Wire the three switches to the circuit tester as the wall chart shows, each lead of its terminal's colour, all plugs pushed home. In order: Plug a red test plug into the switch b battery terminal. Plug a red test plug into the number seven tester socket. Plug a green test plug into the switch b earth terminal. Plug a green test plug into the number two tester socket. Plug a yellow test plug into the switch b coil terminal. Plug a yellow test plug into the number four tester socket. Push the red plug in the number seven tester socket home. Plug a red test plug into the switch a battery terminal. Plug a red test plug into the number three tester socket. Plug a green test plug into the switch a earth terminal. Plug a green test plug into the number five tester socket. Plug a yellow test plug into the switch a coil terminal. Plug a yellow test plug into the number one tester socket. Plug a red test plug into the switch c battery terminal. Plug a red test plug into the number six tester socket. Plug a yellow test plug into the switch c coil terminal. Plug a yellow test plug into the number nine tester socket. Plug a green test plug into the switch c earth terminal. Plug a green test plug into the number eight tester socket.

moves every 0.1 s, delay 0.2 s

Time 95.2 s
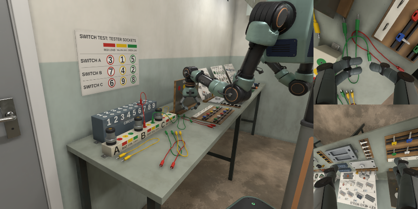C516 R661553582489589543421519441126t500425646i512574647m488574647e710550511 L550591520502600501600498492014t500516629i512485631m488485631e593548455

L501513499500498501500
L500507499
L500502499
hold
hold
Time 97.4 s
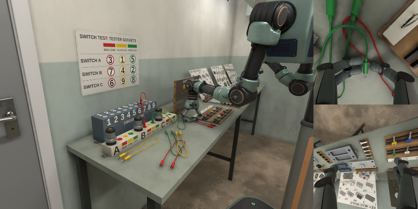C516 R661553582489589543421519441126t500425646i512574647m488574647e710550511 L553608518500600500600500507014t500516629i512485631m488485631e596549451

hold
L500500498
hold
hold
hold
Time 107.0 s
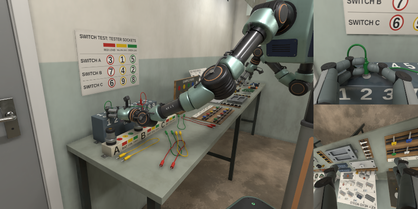C516 R661553582489589543421519441126t500425646i512574647m488574647e710550511 L441571465420500560560504580004t500511629i512490631m488491630e551528408

L500515499
L501513499
L503514498
L502514499
L501513499
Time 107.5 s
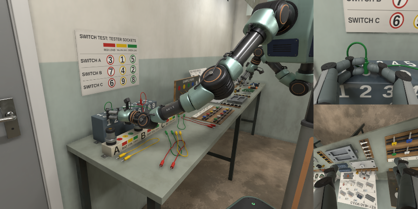C516 R662553581489589544421519441126t500425646i512574647m488574647e710550511 L441573465420499560560504580004t500511629i512490631m488490630e550529411

L501509499
L501504499
L501501499
L501499499
hold
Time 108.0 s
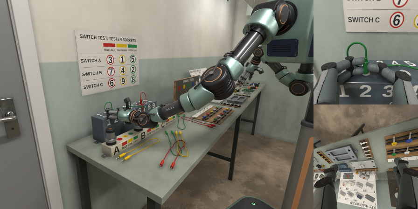C516 R661553582489589543421519441126t500425646i512574647m488574647e710550511 L441573465420501560560504580004t500511629i512490631m488490630e551529408

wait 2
Lt500490494i500509495m500509495
Lt500498498i500501498m500501498
Lt500504500i500495500m500495500
Lt500505501i500494500m500495500
Lt500505501i500495500m500495500
Lt500503501
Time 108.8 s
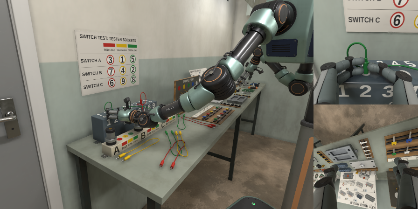C516 R661553582489589543421519441126t500425646i512574647m488574647e710550511 L441573465420501559559503580010t500514629i512487630m488487630e551528408

Lt500501500i500499500m500496501
L502499498t500499500
L506498496i500501500
L511498493
L516496488
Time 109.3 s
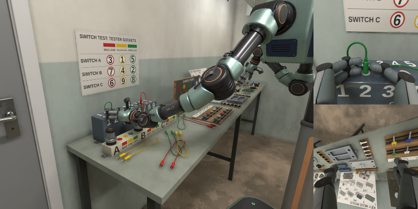C516 R661553582489589543421519441126t500425646i512574647m488574647e710550511 L441573464420501559559503580015t500517630i512484630m488484631e552528406

L521493485m500501500
L527489482m500502500
L533485478
L538483475500501501500
L542482472500501502500
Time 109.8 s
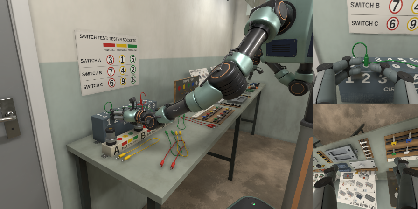C516 R661553581489589543422519441126t500425646i512574647m488574647e710550511 L452570457419502559559503580014t500516630i512485630m488484631e556520389

L548484472499500506500
L556486473496500511500
L559492479491502517500
L556499488485504521500
L547504498481506522500
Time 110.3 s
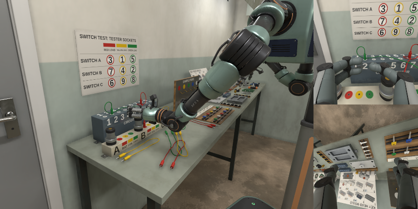C516 R661553582489589543421519441126t500425646i512574647m488574647e710550511 L480563441421495561559518578014t500516630i512485630m488485631e557500373

L537508508477508521500
L526511515476510520500
L521512518475511519500
L518513519474511517500
L516513521474511516500
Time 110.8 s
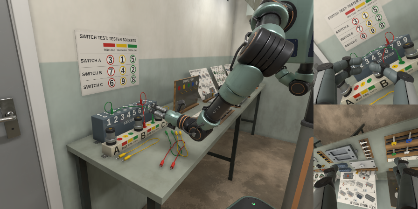C516 R661553581489589543421519441126t500425646i512574647m488574647e710550511 L498568445433494574552568552014t500516630i512485630m488485631e566504369

L515513522474512516500
L514513521475513516500
L514513522474513516500
L513513522475513516500
L514514522475514516500
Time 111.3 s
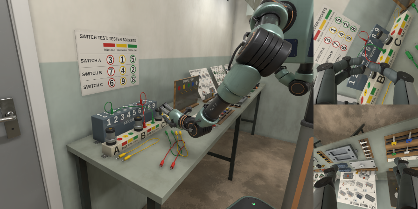C516 R661553581489589543421519441126t500425646i512574647m488574647e710550511 L506576457450514585533594504014t500516630i512485630m488485631e562502370

L514514522475515516500
L513513522476516515500
L513513522476517515500
L513513521476517514500
L512512521476518513500
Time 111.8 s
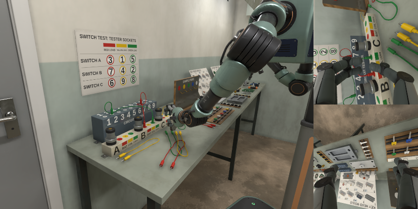C516 R661553582489589543421519441126t500425646i512574647m488574647e710550511 L513583468464537586502592461014t500516630i512485630m488485631e557500373

L511510519477519512500
L511508518477520511500
L510505515477520511500
L509502511478521510500
L509500509478522509500
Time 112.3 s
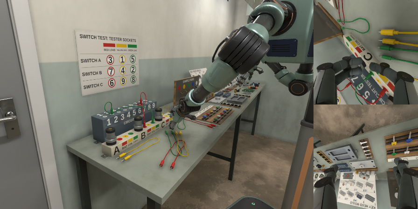C516 R661553582489589543421519441126t500425646i512574647m488574647e710550511 L520590478481567572459561432014t500516630i512485630m488485631e553503377

L509498508479523509500
L509497506479524508500
L510496504480524507500
L509495503481525506500
L509494502481526506500
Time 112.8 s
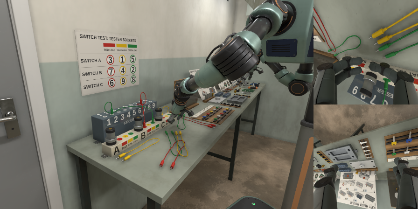C516 R661553582489589543421519441126t500425646i512574647m488574647e710550511 L524591482493586550427529439014t500516630i512485630m488485631e552511384

L509494501481526505500
L509496500481526505500
L509498500482525504500
L508501500484523503500
L506506499487519501500
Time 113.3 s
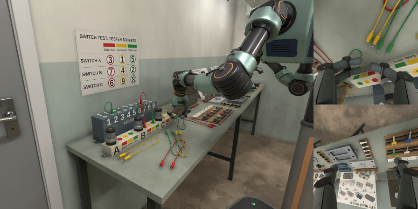C516 R661553582489589543421519441126t500425646i512574647m488574647e710550511 L528589482500599517402503479014t500516630i512485630m488485631e559530399

L505513499489516501500
L504517499492511501500
L503517499
L502512499
L501505499
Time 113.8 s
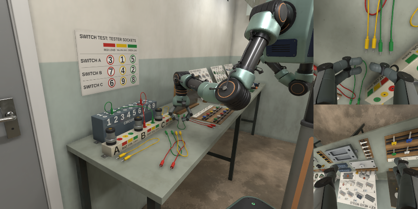C516 R661553582489589543421519441126t500425646i512574647m488574647e710550511 L530595482500600500400500504014t500516630i512485630m488485631e568541412

hold
hold
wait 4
L500500499
hold
hold
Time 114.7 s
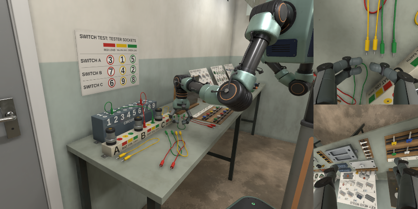C516 R661553582489589543421519441126t500425646i512574647m488574647e710550511 L531597482500600500400500503014t500516630i512485630m488485631e569541412

hold
L503508499500501500500
L505517499
L505519499500501500500
L503516500
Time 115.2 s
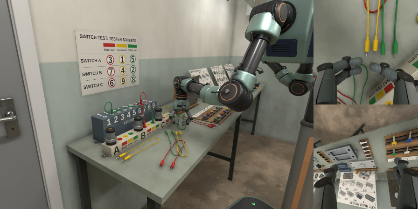C516 R661553582489589543421519441126t500425646i512574647m488574647e710550511 L531602481500600500400500504014t500516630i512485630m488485631e571542412

L501513500
L500509500
L500504498
L500501497
L500500495
